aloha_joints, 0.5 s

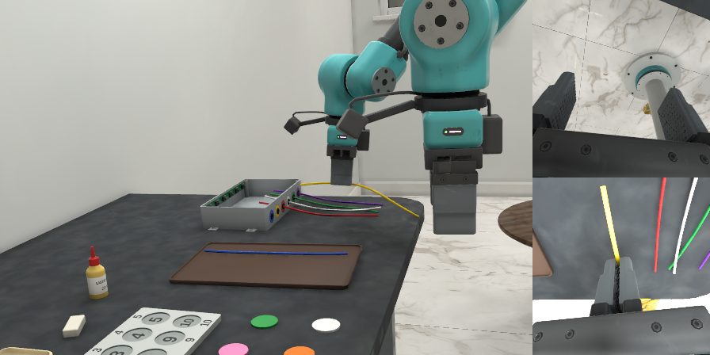R joints -16 55 89 -33 41 38, 714 -74 92, 10 0 -100, 5 -100 0, 3. L joints 10 26 114 -31 41 14, 541 409 170, 0 0 -100, 0 -100 0, 94. Camera 573 1047 350, 24 -95 -21, -97 -23 -8
[0.168, 0.449, 1.989, -0.540, 0.716, 0.245, 1.00, -0.287, 0.958, 1.556, -0.568, 0.716, 0.668, 0.03]

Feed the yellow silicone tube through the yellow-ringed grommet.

[0.168, 0.449, 1.989, -0.540, 0.716, 0.246, 1.00, -0.223, 1.081, 1.427, -0.602, 0.704, 0.792, 0.00]
